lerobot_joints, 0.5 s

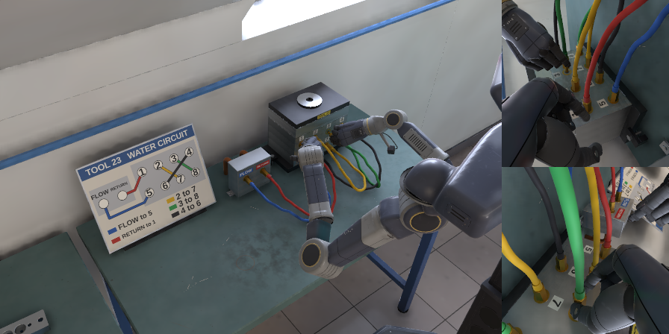R joints -4 28 -2 81 35 -58 -112, 646 -74 119, 84 -7 -54, 0 99 -12, 4, tips 16 32 124, 16 58 126, 7 45 63, -10 43 55, -22 42 51. L joints 45 45 -69 91 54 -49 -85, 615 121 148, 81 7 -58, 0 99 12, 18, tips 15 -23 124, 16 -70 126, 6 -43 74, -10 -40 66, -22 -39 60. Torso joints 656. Base. Camera -332 969 1220, 61 -42 -67, -57 -82 0
{"right_j1.pos": -4.0, "right_j2.pos": 27.7, "right_j3.pos": -2.2, "right_j4.pos": 81.2, "right_j5.pos": 34.5, "right_j6.pos": -58.0, "right_j7.pos": -111.9, "right_grip.pos": 5, "right_thumb_x.pos": 16.5, "right_thumb_y.pos": 32.5, "right_thumb_z.pos": 124.3, "right_index_x.pos": 16.1, "right_index_y.pos": 58.4, "right_index_z.pos": 125.5, "right_middle_x.pos": 6.7, "right_middle_y.pos": 45.5, "right_middle_z.pos": 62.8, "right_ring_x.pos": -10.0, "right_ring_y.pos": 43.5, "right_ring_z.pos": 55.2, "right_little_x.pos": -22.2, "right_little_y.pos": 42.5, "right_little_z.pos": 50.5, "left_j1.pos": 45.3, "left_j2.pos": 45.1, "left_j3.pos": -68.6, "left_j4.pos": 91.0, "left_j5.pos": 53.9, "left_j6.pos": -48.9, "left_j7.pos": -85.0, "left_grip.pos": 19, "left_thumb_x.pos": 15.2, "left_thumb_y.pos": -23.4, "left_thumb_z.pos": 123.9, "left_index_x.pos": 15.6, "left_index_y.pos": -70.0, "left_index_z.pos": 125.5, "left_middle_x.pos": 6.4, "left_middle_y.pos": -43.2, "left_middle_z.pos": 74.3, "left_ring_x.pos": -10.2, "left_ring_y.pos": -40.0, "left_ring_z.pos": 66.2, "left_little_x.pos": -21.7, "left_little_y.pos": -38.6, "left_little_z.pos": 59.9, "t1.pos": 656.2, "forward.pos": 0.0, "left.pos": 0.0, "turn_left.pos": 0.0}

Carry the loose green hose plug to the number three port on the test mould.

{"right_j1.pos": -3.5, "right_j2.pos": 28.2, "right_j3.pos": -2.0, "right_j4.pos": 80.1, "right_j5.pos": 35.2, "right_j6.pos": -57.8, "right_j7.pos": -112.9, "right_grip.pos": 0, "right_thumb_x.pos": 17.8, "right_thumb_y.pos": 49.1, "right_thumb_z.pos": 119.1, "right_index_x.pos": 18.6, "right_index_y.pos": 42.4, "right_index_z.pos": 119.4, "right_middle_x.pos": 6.7, "right_middle_y.pos": 45.5, "right_middle_z.pos": 62.9, "right_ring_x.pos": -10.1, "right_ring_y.pos": 43.4, "right_ring_z.pos": 55.3, "right_little_x.pos": -21.8, "right_little_y.pos": 42.5, "right_little_z.pos": 50.3, "left_j1.pos": 45.3, "left_j2.pos": 45.1, "left_j3.pos": -68.6, "left_j4.pos": 91.0, "left_j5.pos": 53.9, "left_j6.pos": -48.9, "left_j7.pos": -85.0, "left_grip.pos": 19, "left_thumb_x.pos": 15.1, "left_thumb_y.pos": -23.5, "left_thumb_z.pos": 123.9, "left_index_x.pos": 15.5, "left_index_y.pos": -69.8, "left_index_z.pos": 125.5, "left_middle_x.pos": 6.4, "left_middle_y.pos": -43.5, "left_middle_z.pos": 74.2, "left_ring_x.pos": -10.3, "left_ring_y.pos": -40.0, "left_ring_z.pos": 65.9, "left_little_x.pos": -21.4, "left_little_y.pos": -38.6, "left_little_z.pos": 59.9, "t1.pos": 656.2, "forward.pos": 0.0, "left.pos": -0.1, "turn_left.pos": 0.0}
